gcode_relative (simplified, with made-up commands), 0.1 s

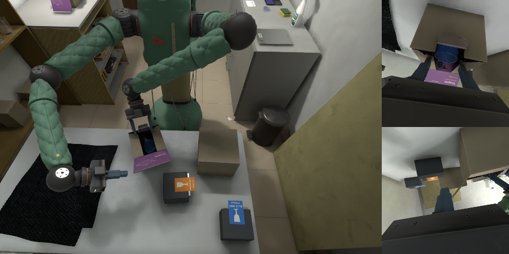R 940 -92 918, -29 83 -47, -94 -33 0, 0. L 720 -56 900, 64 22 -74, -33 95 0, 67. Base. Camera 1210 182 1657, -57 -1 -82, -4 100 1

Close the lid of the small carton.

T1 G91 G1 X-0.5 Y15.9 Z-0.4 A0.4 B0.5 C0.0 S0.4
M100 (base) -0.2 0.0 0.0
